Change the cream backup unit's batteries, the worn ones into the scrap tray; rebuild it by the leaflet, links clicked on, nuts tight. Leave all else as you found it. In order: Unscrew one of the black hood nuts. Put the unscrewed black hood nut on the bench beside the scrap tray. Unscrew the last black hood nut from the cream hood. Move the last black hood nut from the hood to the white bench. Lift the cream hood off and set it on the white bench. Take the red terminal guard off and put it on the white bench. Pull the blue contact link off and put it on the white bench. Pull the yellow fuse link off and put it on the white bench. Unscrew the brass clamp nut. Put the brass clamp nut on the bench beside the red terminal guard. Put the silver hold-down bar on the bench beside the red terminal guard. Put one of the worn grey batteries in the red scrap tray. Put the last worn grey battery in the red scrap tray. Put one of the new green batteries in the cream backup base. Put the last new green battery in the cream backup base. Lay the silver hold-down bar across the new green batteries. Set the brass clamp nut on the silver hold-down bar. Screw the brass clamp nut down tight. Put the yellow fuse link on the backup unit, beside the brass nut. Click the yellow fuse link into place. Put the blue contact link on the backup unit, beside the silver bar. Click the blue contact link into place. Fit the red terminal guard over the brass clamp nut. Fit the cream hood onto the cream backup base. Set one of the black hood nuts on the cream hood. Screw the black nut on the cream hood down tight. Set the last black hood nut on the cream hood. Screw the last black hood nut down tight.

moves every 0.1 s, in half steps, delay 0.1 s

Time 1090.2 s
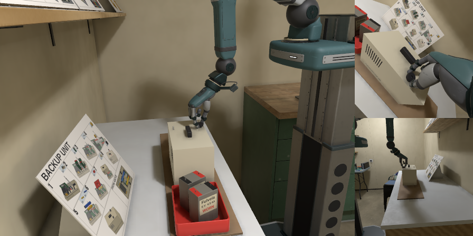C521 R516604503500600502405501469004t505534624i526561626m507545569e547463516

Rt512511496i494489495
Rt511512496i495487496
Rt510513496
Rt504500500i498499500
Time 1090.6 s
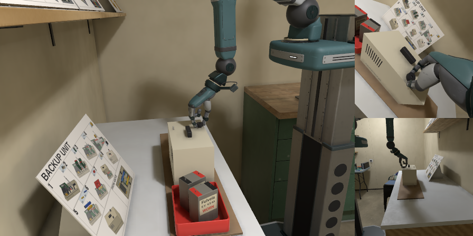C521 R516604503500600502405501469010t513530624i517565626m507545569e547463516

Rt502497500i500502500
Rt502495500i500504500
Rt499496499i502502499
Rt492499500i507500500
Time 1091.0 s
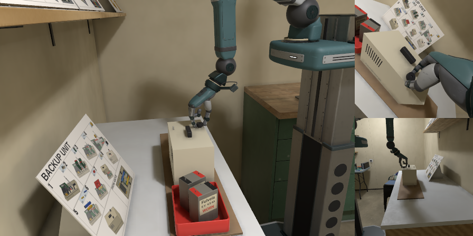C521 R516604503500600502405501469014t517527624i515568626m507545570e547463516

Rt486503500i513497500
Rt484507500i514494500
Rt491508499i509492499
Rt500510499i501490498
